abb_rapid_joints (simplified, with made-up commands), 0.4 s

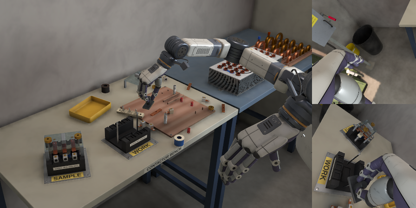R joints 103 63 -89 89 87 -64 9, 630 -358 170, 6 -4 -100, 95 30 4, 9, tips 16 35 124, 24 59 125, 6 60 125, -10 43 56, -22 41 51. L joints 129 57 -84 88 91 -98 31, 527 337 390, 0 0 -100, -100 0 0, 96, tips 15 12 123, 21 -106 124, 4 -106 125, -13 -107 122, -28 -104 102. Torso joints 557. Base. Camera 836 896 904, -16 -84 -51, -99 17 3
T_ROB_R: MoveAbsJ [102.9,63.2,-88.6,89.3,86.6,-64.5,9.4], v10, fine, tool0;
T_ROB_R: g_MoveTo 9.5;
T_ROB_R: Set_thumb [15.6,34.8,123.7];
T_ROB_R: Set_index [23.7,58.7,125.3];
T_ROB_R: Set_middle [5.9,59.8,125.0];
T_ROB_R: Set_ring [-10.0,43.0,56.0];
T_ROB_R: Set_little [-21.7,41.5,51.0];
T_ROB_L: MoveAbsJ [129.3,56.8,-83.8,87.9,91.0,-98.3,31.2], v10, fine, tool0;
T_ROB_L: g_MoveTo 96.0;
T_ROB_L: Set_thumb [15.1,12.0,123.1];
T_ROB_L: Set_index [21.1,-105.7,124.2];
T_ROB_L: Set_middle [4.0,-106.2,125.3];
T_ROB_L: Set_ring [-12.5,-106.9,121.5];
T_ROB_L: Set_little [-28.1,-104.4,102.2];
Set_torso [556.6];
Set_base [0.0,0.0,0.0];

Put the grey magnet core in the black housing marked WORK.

T_ROB_R: MoveAbsJ [100.7,48.3,-91.5,75.8,71.7,-66.1,38.0], v300, fine, tool0;
T_ROB_R: g_MoveTo 0.0;
T_ROB_R: Set_thumb [17.2,50.3,118.1];
T_ROB_R: Set_index [21.9,50.4,122.2];
T_ROB_R: Set_middle [5.7,52.9,122.1];
T_ROB_R: Set_ring [-10.1,43.2,55.8];
T_ROB_R: Set_little [-21.1,40.8,51.6];
T_ROB_L: MoveAbsJ [129.4,56.8,-83.7,88.1,91.0,-98.3,31.4], v10, fine, tool0;
